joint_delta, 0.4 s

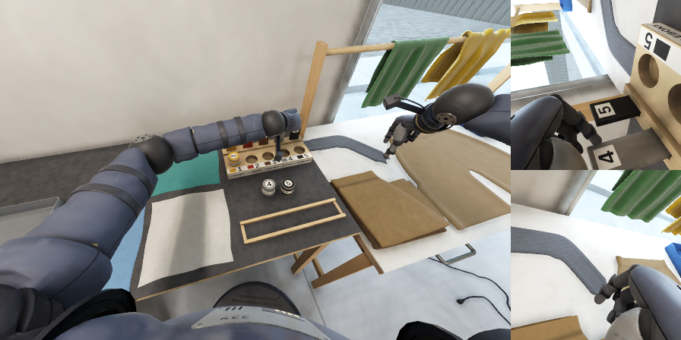R joints 122 67 -122 108 -113 66 -113, 560 -370 1033, 0 1 -100, 94 -35 0, 38, tips 15 10 124, 15 83 126, 6 44 74, -10 40 66, -22 39 60. L joints 76 12 -83 78 26 -50 -6, 706 -56 985, 76 26 -59, -32 95 1, 25, tips 15 -15 125, 15 -66 126, 7 -44 68, -10 -41 60, -22 -40 55. Torso joints 685. Base. Head 5 50. Camera 127 6 1392, 64 6 -77, 9 -100 0

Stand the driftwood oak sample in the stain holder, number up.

R500500500500500500500499t500500500m500500500r500500500l500500500 L492498498496490505504485t500494500i501507498m500500500r501500500l501500500 E501500
